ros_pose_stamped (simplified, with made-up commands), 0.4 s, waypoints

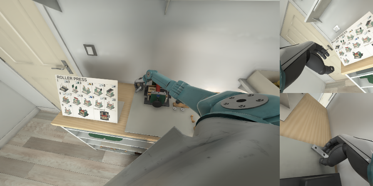R 592 -401 908, 2 1 -100, 96 29 2, 30, tips 15 25 124, 24 69 125, 6 70 126. L 449 294 1184, 43 -20 -88, -80 37 -47, 40, tips 15 -19 124, 24 -75 125, 6 -74 125. Base. Head -36 47. Camera 94 -47 1503, 55 -40 -73, -59 -81 0
right_pose: {position: {x: 0.5920, y: -0.4011, z: 0.9078}, orientation: {x: 0.597, y: 0.803, z: 0.008, w: 0.005}}
right_gripper: {position: 0.0297}
right_thumb: {thumb_x: 0.0148, thumb_y: 0.0246, thumb_z: 0.1244}
right_index: {index_x: 0.0239, index_y: 0.0690, index_z: 0.1250}
right_middle: {middle_x: 0.0062, middle_y: 0.0696, middle_z: 0.1255}
left_pose: {position: {x: 0.4494, y: 0.2937, z: 1.1843}, orientation: {x: -0.522, y: 0.817, z: -0.206, w: 0.133}}
left_gripper: {position: 0.0402}
left_thumb: {thumb_x: 0.0152, thumb_y: -0.0194, thumb_z: 0.1244}
left_index: {index_x: 0.0236, index_y: -0.0747, index_z: 0.1252}
left_middle: {middle_x: 0.0062, middle_y: -0.0744, middle_z: 0.1252}
base: {forward: 0.0000, left: 0.0000, turn_left: 0.000}
head: {pan: -0.630, tilt: 0.821}

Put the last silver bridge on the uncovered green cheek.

right_pose: {position: {x: 0.5928, y: -0.4014, z: 0.9065}, orientation: {x: 0.597, y: 0.802, z: 0.008, w: 0.005}}
right_gripper: {position: 0.0262}
right_thumb: {thumb_x: 0.0151, thumb_y: 0.0272, thumb_z: 0.1244}
right_index: {index_x: 0.0239, index_y: 0.0670, index_z: 0.1250}
right_middle: {middle_x: 0.0062, middle_y: 0.0666, middle_z: 0.1255}
left_gripper: {position: 0.0400}
left_thumb: {thumb_x: 0.0152, thumb_y: -0.0190, thumb_z: 0.1246}
left_index: {index_x: 0.0236, index_y: -0.0740, index_z: 0.1257}
left_middle: {middle_x: 0.0066, middle_y: -0.0744, middle_z: 0.1254}
